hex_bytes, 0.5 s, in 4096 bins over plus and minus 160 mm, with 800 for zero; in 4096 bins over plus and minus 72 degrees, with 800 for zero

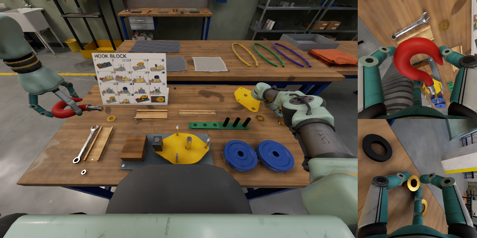R 627 519 509, 83 56 0, 28 -41 -87, 28, tips 0 -27 146, 12 7 142, -21 15 146. L -405 310 313, 0 100 0, -7 0 100, 93, tips 0 56 146, 46 -27 146, -47 -27 146. Base. Head 0 50. Camera 1365, 0 77 64, 100 0 0

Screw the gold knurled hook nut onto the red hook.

8DA882755800800800E208007FB8058198118077FE80A8065B06E79CE7F97F97D6731800800800800800800800800800800800800800800
